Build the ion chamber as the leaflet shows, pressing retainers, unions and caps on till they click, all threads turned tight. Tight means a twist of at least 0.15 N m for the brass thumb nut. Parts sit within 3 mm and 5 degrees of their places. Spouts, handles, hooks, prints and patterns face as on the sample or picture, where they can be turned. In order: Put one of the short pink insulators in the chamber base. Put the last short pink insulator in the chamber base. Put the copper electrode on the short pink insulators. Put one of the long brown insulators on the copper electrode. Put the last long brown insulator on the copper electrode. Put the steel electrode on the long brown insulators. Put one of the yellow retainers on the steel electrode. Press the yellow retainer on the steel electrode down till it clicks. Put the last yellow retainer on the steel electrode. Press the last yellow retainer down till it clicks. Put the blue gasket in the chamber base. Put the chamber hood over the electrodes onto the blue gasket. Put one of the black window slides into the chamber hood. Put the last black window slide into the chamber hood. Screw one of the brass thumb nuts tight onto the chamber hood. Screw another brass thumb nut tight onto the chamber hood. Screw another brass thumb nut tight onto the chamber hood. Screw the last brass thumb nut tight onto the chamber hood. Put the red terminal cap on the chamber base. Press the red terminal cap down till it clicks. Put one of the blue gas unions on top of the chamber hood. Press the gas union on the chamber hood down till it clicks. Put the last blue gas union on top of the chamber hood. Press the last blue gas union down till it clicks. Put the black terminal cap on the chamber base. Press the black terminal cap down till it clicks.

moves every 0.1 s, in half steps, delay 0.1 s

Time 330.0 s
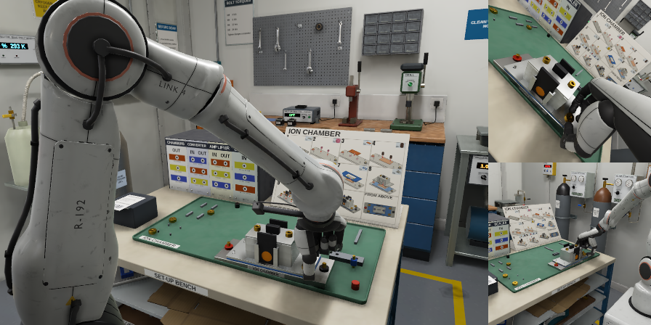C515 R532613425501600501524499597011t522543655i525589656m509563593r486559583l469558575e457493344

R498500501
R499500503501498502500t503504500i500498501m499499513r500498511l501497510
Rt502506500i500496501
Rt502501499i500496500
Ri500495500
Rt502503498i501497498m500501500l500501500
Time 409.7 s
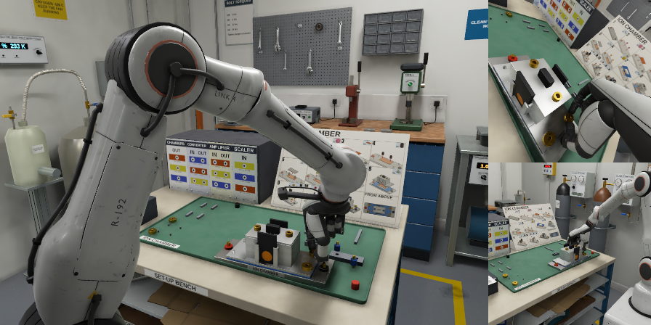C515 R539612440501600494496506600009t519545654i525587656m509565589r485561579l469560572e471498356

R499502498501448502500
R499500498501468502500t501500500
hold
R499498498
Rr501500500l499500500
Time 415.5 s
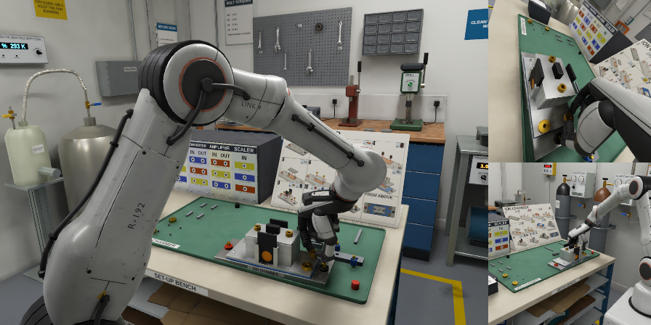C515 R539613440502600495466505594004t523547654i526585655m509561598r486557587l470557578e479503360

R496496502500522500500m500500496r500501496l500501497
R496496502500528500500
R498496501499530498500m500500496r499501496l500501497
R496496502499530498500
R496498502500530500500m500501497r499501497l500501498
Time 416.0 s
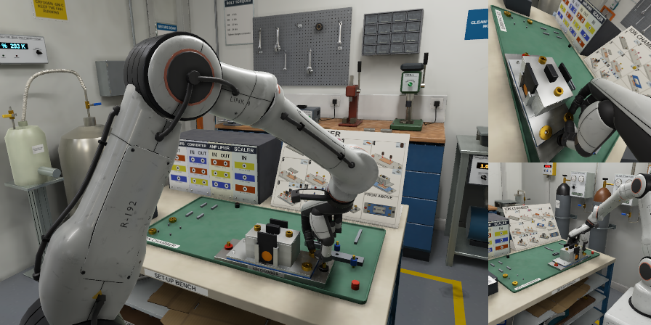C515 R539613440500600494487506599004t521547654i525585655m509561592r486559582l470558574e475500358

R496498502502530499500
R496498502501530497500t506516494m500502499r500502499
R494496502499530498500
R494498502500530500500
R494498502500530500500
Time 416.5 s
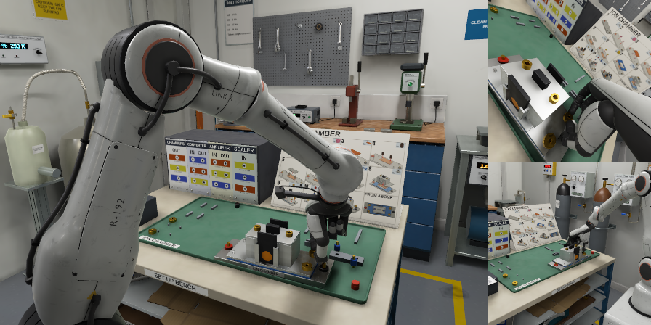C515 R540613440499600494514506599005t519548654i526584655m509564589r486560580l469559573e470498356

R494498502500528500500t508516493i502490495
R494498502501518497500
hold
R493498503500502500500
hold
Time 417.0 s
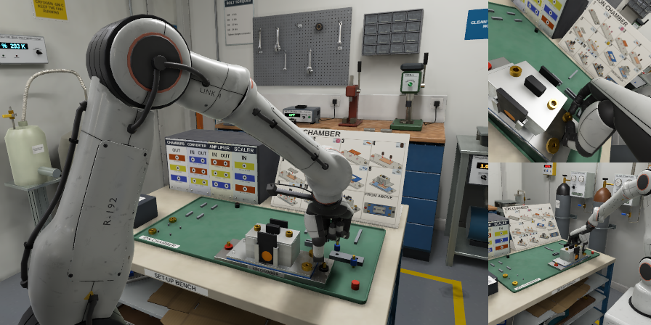C515 R540613439498600495529505596004t518548654i526584655m509564589r486560580l469559573e466496354

Rt510516492
Rt508512495i501493497
R496498500t503504498i501497499
R497496499t500499500i500501500
Rt500498500i500501500
R497498499t500498500i499502500
Rt501498500i500502500
Rt501498500
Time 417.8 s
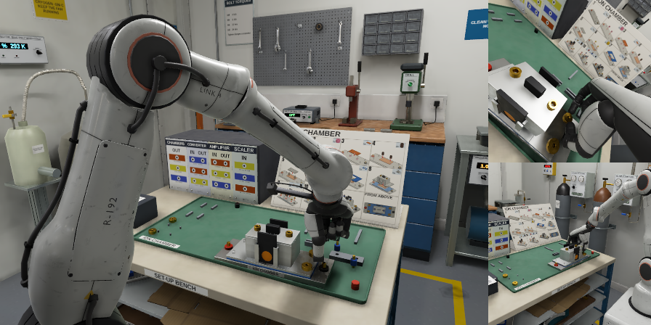C515 R540612440498600495529506596008t517546654i526585655m509564589r486560580l469559573e466496354

R499496498i500502500
R499484498t502495500i499505500m500499505r500498503l500499502
R499470498t504496500i499505501m500499508r500499505l500499505
R496448500t504497500i499504501m500500508r500499505l500498504
R491432504499502498500t503499500m500500509r500498509l501498507
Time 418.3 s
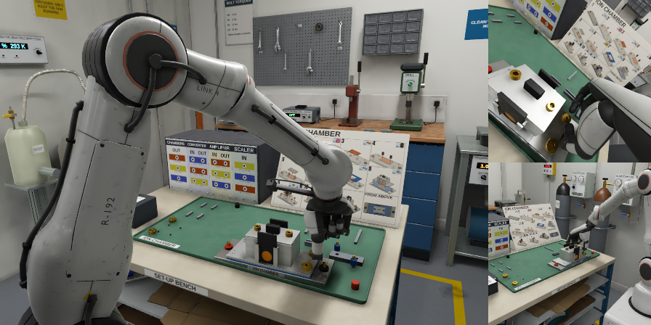C515 R539610439498600495529506595015t520541654i525591655m509563594r486559583l469558575e465496353

R472424516498506494500t502500500m500499507r500498507l501498506
R451430529498510494500m500499506r500499507l500501504
R437448537499512492500l500500503
R435470538499514492500
R437486537497514493500l501499501
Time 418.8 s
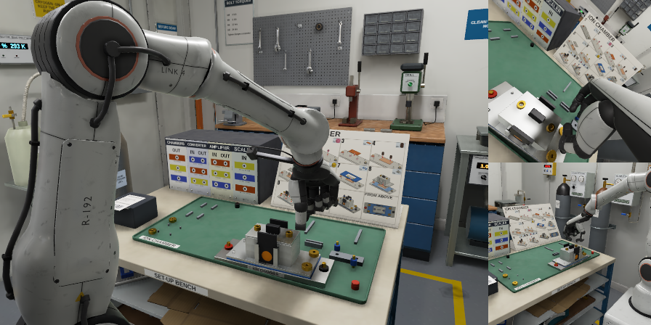C515 R531592445502600494536505593016t524540654i525593656m509562605r486557593l469557583e454492347

R443494534497512493500l501499501
R443500534497512493500
R443502534498512494500
R443504534498512494500
R441506535498514494500
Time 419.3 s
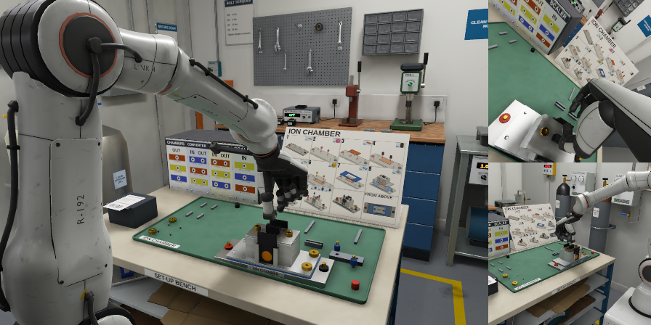C515 R515591454508599491548504588016t524540654i525593656m509562605r486557594l470555585e449492345

R435508538497516493500
R429508542496516491500
R420508548496518491500
R412508554496520491500
R407510558494520490500
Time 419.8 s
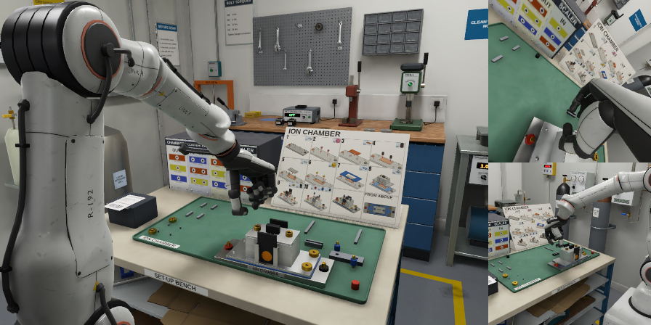C515 R497593465514598486561503579016t524540654i525593656m509562605r486557594l470555585e447493352

R407510558492520490500
R406510556492520490500
R408510555492520490500
R410510555492520492500
R409510557491522493500
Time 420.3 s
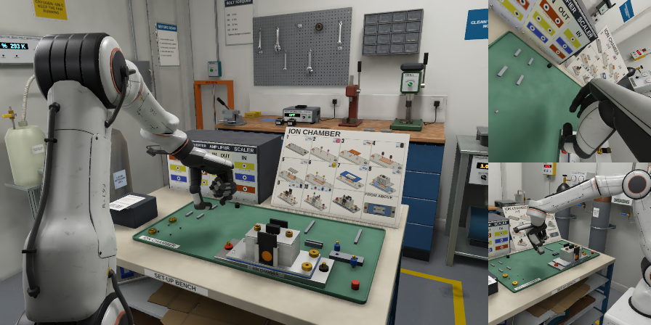C515 R472596481520595477575501566016t524540654i525593656m509562605r486557594l470555585e441499373

R411512556491520493500
R413516556491520493500
R417520551489518494500
R428526545490518496500
R443532534493514499500
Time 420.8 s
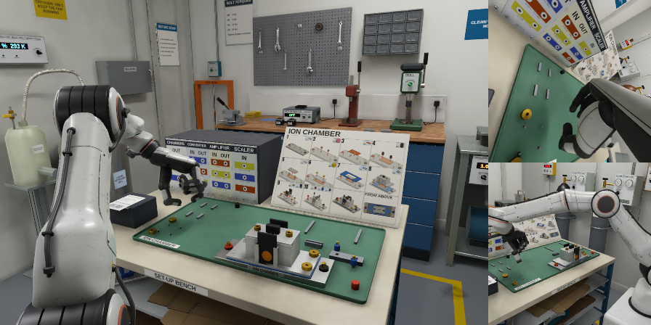C515 R447599496521591465587499549016t524540654i525593656m509562605r486557594l470555585e429519398

R455538527495510498500
R474536515496506500500
R492532506
R503520501
R504508498
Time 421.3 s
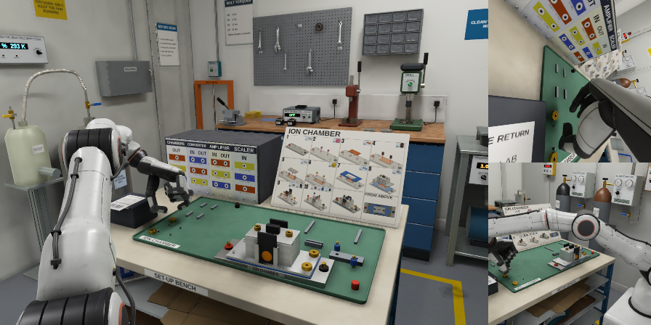C515 R436608502520589459591499542016t524540654i525593656m509562605r486557594l470555585e422538411

R501500497
R501498497
hold
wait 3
R503498497
hold
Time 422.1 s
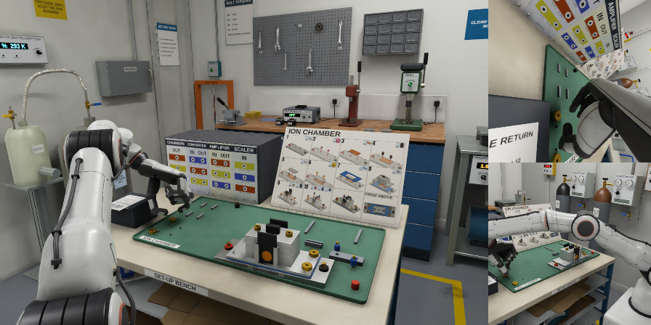C515 R436610502519589459591500542016t524540654i525593656m509562605r486557594l470555585e422538411

R503496497
hold
hold
R499506503
R497514508
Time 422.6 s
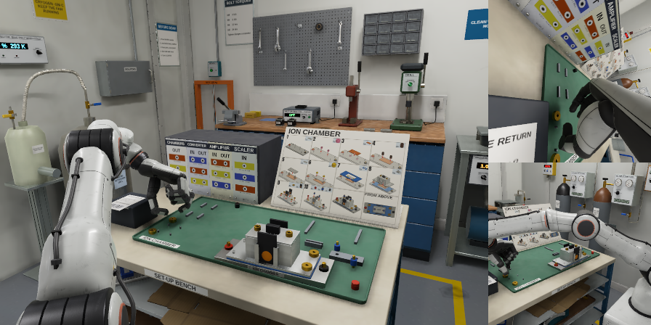C515 R437610502519589459591500542016t524540654i525593656m509562605r486557594l470555585e423537411

R495524509
R494530507
R497528503
R500518500
R501510497
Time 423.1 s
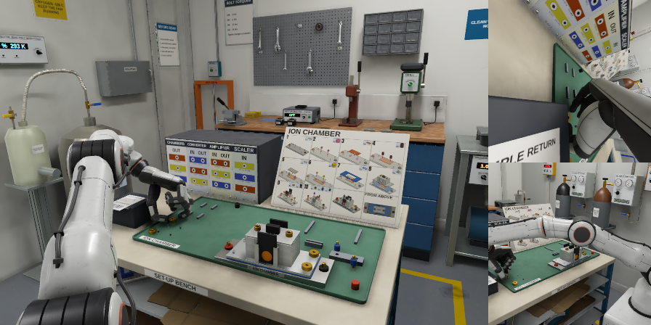C515 R435617505519589459591500542016t524540654i525593656m509562605r486557594l470555585e422544414

hold
R501500497
R501500497i500501500
hold
Rt501503500i500498501
Rt501505500i500496501
hold
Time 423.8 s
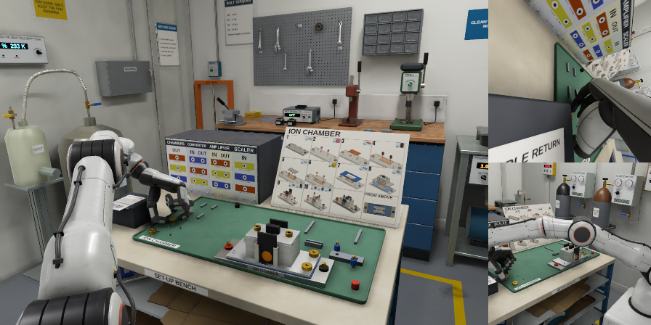C515 R435618505519589459591499542015t524541654i525593656m509562605r486557594l470555585e422544414

Rt500503500i501495500
Rt500497500i501494500
hold
Ri501494500
Ri501494499
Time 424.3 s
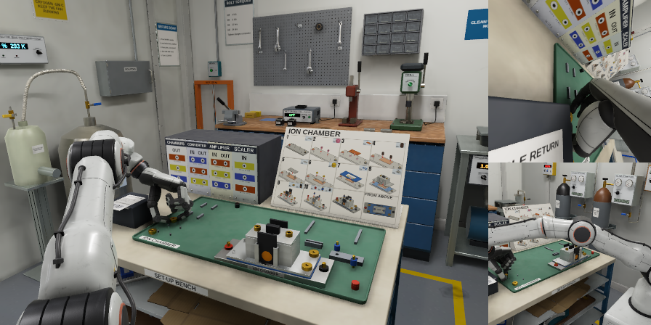C515 R436618505519589460591499542011t525542654i525588657m509562605r486557594l470555585e422544414

hold
Rt500502500i500499499
Rt500505499i500497499m500500499r500500499l500500499
Rt500507498i500495498m500500496r500500496l501500496
Rt501507498i501493497m500500495
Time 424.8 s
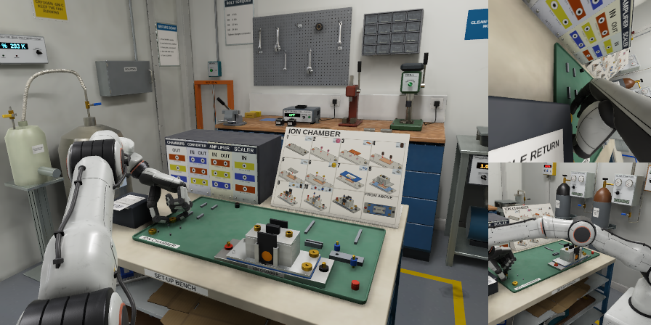C515 R436618505519589460591499542009t524543654i525585656m509562605r486557594l470555584e422544414

Rm500500495r500500496l501501496
Rt500506498m500500495r500500496l501501496
Rt500506498m500500496r500500496
Rm500500496r500501496l500501497
R500498496m500500496r500501496l500501497
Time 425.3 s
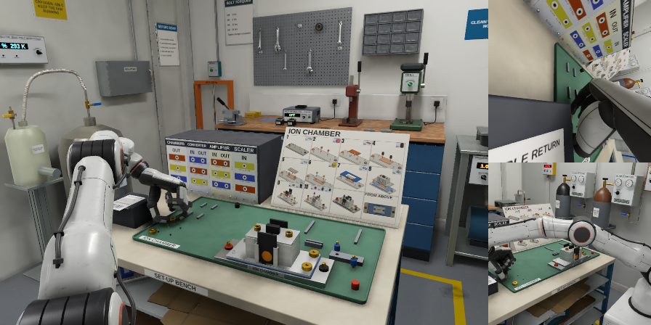C515 R436618505519589460591499542006t524545654i525584656m509562597r486557587l470556578e422544414

R502488495
R508476492500498500500t501505499i501494498m500500496r499501496l500501497
R520468485502492499500t500502499i500496499m500501497
R532470474500488500500i500497499m500502498r499502499l500501499
R547474461500482500500m500501501l500500501
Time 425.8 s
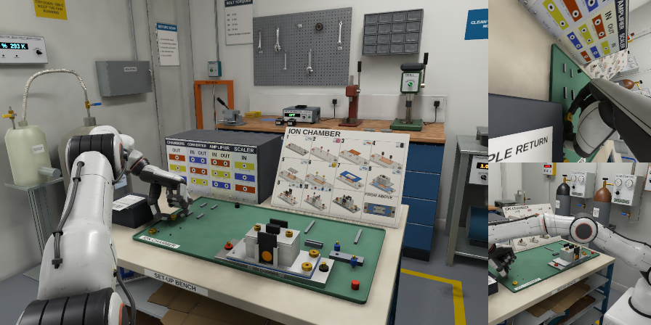C515 R437614503520589460590499544007t524545654i525584656m509562591r486558581l469558574e423538411

R556480453501476502500t501504499i501496498r500502500
R566482445503472501500i501495498m500501500l501500500
R571484442502472499500t501505499m500501498r500501498l500501499
R572490440500472500500t500506498i501494497
R572492440500470500500t500507498i501494497r499501498l500501499
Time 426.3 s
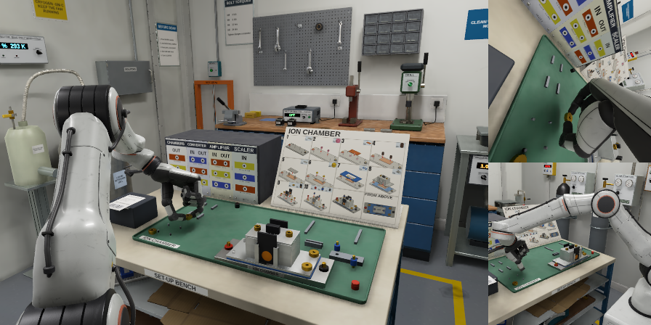C515 R454610491529590466578499563008t525544654i526583656m509564591r486560581l469559574e431514394

R575492436502470499500m500500499
R575492436502470499500
R576494438500470500500
R574494439500470500500
R576494438500470500500
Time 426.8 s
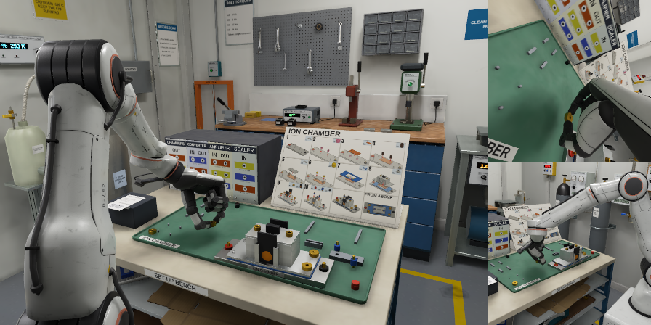C515 R474608476537589476556499583008t524545654i525583656m509564589r485561580l468560573e441499372

R572494440500472500500
R565494447500474500500
R550496458502480499500
R535500470502486499500
R522502480500492500500
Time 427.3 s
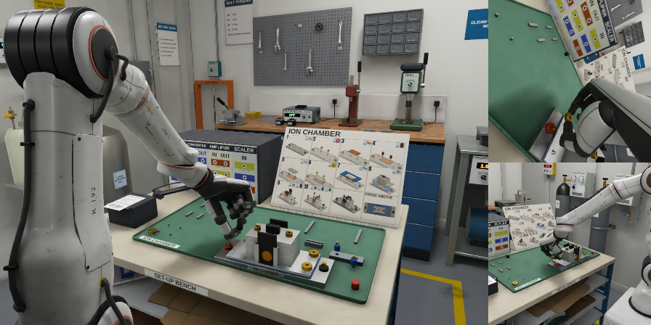C515 R493608462543589486534499594008t524545654i525583656m509564589r485561580l468560573e445493353

R513502490499496498500
R507500495t501505498
R503500497500500500500t501503499i501497499
Rt500502499m500499502r500500501l501499501
Rm500499503r500499502l501499502
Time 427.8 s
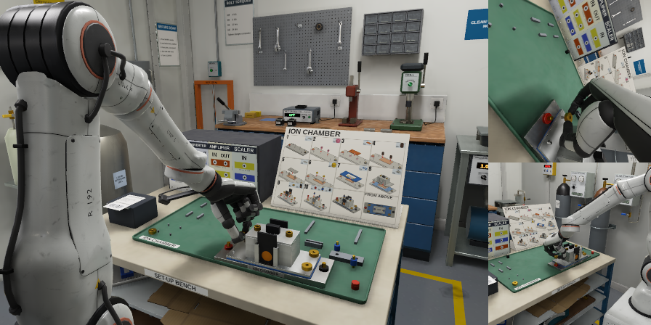C515 R496608460544589488529499596008t525545654i526584656m509564589r485561580l468560573e446492350

Rm500499503r500499503
Rm500500502l501499502
hold
R500498500
hold
R499500498
R499500498
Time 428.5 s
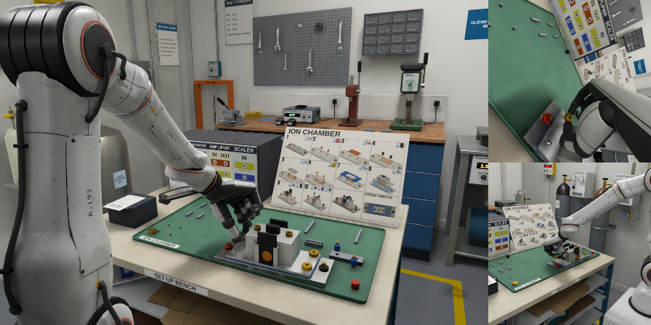C515 R496608460544589488530499596008t524544654i526584657m509563593r485560583l469558575e446492351

hold
hold
R500500500
R500502500500498500500
R500506500
R501506497
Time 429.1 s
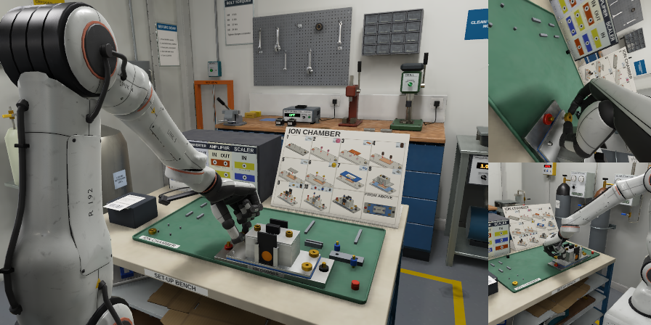C515 R496609460544589488529499596008t524544654i526584657m509563593r485560583l469558575e446492351

R501508497
R499506498
R499508498
R501508497t501504499i500497499m500500501
R501498497
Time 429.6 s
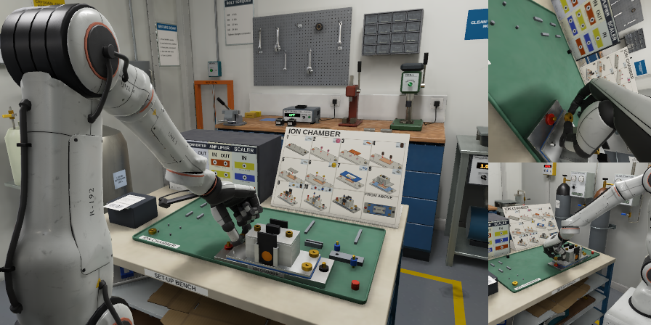C515 R496611460544589488529499596008t524544654i526583656m509563593r485560583l469558575e446493352

Rm500500499r500500499l501500499
hold
R500498500r500501499
hold
Rt500503499
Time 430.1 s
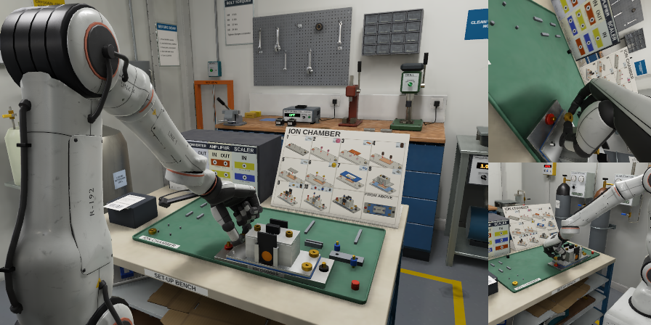C515 R496611460544589488529499596008t524544654i525584657m509563592r486560582l469558575e446493352

R501502497m500500501
R501504497r500500501l500500501
R501506497
R501508497t501504499
R501498497i501496498m500500499r500500499l501500499
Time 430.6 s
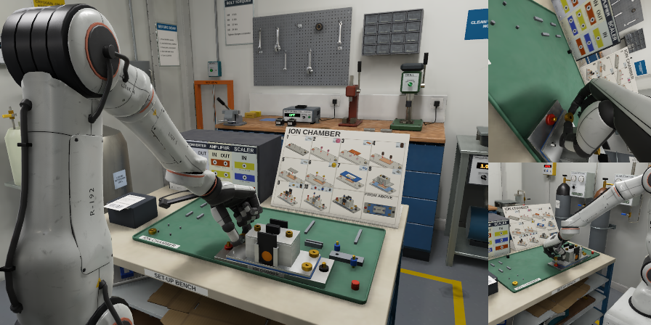C515 R496611460544589488529499596008t524544654i526584656m509563593r486560583l469558575e446493352

R501496497m500500498r500501498l501501498
Rr500501497
Rm500501498l500501498
hold
Rt500503499i500497499m500500499
R501502502m500499501r500500501l501499501
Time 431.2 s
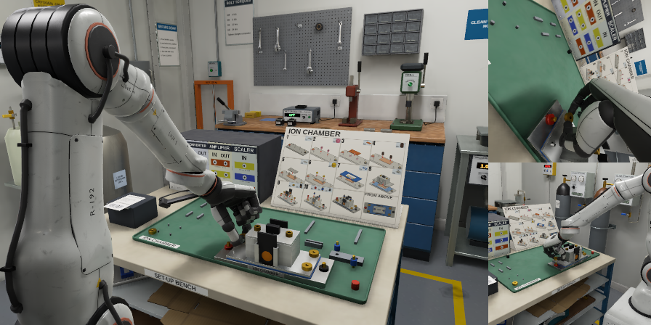C515 R496611460544589488529499596008t524544654i526584656m509564590r486561580l469559573e446493352

R501506502m500499502r500499502l501499502
Rm500499503
R497502499
R497500497r499500501l501500501
R498500494
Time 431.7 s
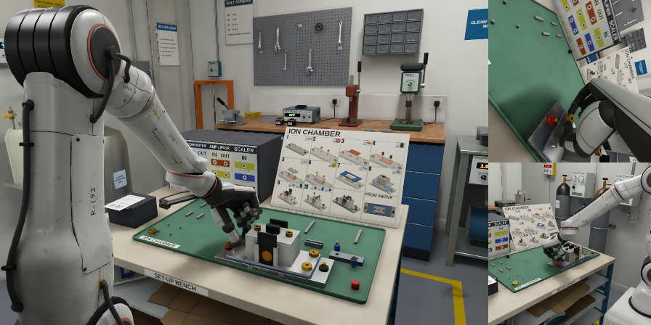C515 R496612461544589488529499596008t524544654i525584656m509563593r486560582l469558574e446493353

Rt501504499i501496498
R500500494t501504499i501495498m500501498r500501498l500500499
R502500495t501505498i501494497m500501497r500501497l500501498
R504500494i501493497
R505500496t501505498r500501498l500501498
R504500498m500500499
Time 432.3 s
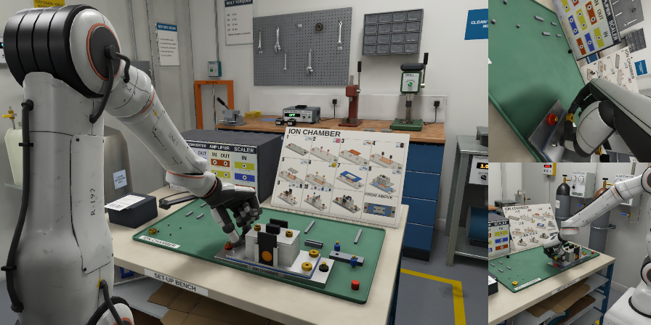C515 R496612460544589488529499596007t524545654i525584656m509564590r486561581l469559573e446493353

R503500501i501493497
R501500502
R499500498
hold
R500500496i501495498
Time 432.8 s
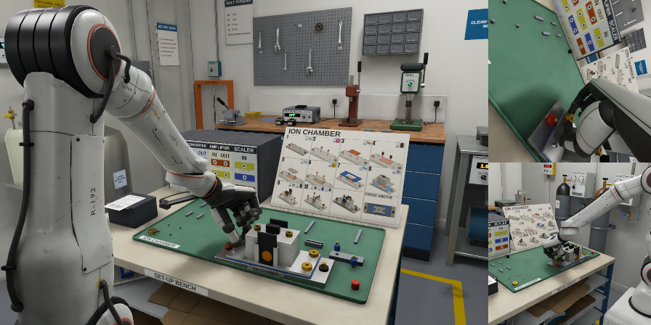C515 R496612461544589488529499596007t524545654i526583656m509564589r486561580l468560572e446493353

hold
Rt501506498i501494497
hold
Rt501506498
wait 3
R499498498t500503499i500496499
R499496498t500501500i500499500
Rt500499500i500501500
Rt500498500i500501500
R501498497t500498499i500502499
hold
R501498497499500498500t500499500
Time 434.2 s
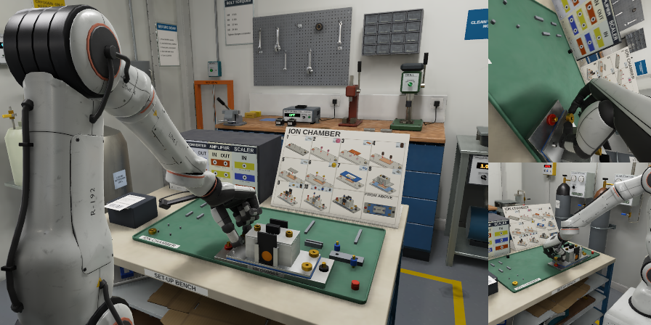C515 R496612460544589488529499596011t524543654i525586656m509564589r486561580l468560572e446493353

R501496497492500490500t500501500
R504494498485500485500
R519494503488500488500
R527498508
R495498515i499501500m500499502r500499502l500499502
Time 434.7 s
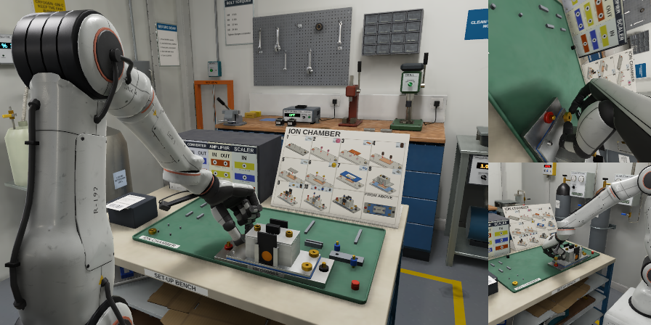C515 R499611460551584481529504596012t524542654i525587656m509564589r486561580l468560572e446494356

R457498516500500500500i500501500
R453498496t503505499
R475500471t503506499i500501500m500500501
R519500462t501502500m500500505r500499503l501499503
R552498474m500499508r500498506l501498505
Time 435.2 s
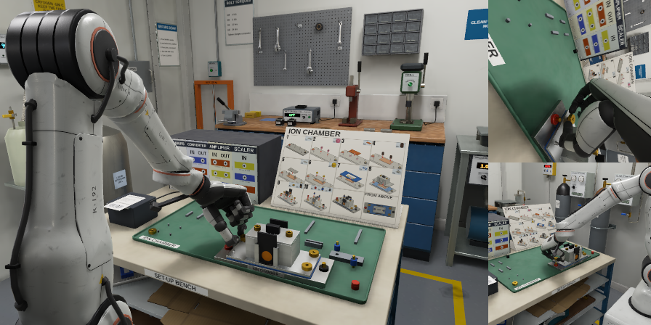C515 R492611459551584482528504596011t525544654i525591656m509563592r486560582l468559574e445493355

R553502498i500496499r500498506l501498505
R523502525i500495499r500500503l501500502
R480498534m500500503r500500503l501500502
R449496523i500500501m500500503r500500503l501500502
R448496495i500501500m500500503
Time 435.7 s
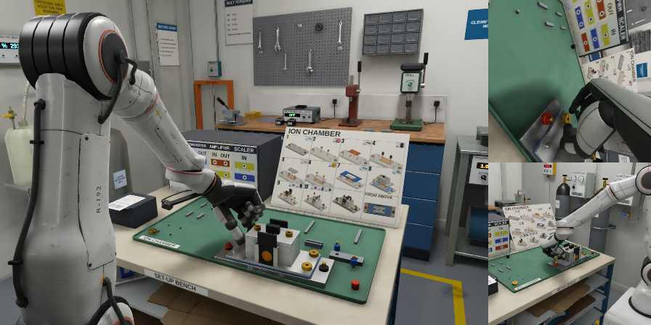C515 R497611462551584480529505595015t522539656i525588656m509561600r486558589l469557580e447494358

R473498472t503506498r500499502l500499502
R521500461t501502500m500500502r500499502
R552500474m500501502r500499502l500500502
R552502500i500496499l501500502
R525500524t499499500i500494499l501500501
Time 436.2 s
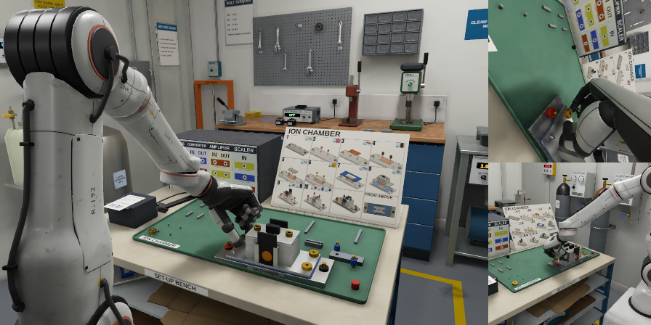C515 R499611457551584481529504596011t525544654i525592657m509562604r486557592l469556583e446493354

R480498534i500498500
R449498523m500500501r500500501
R450496495t503504499l500500501
R477496471t504507498
R521500461t502503499
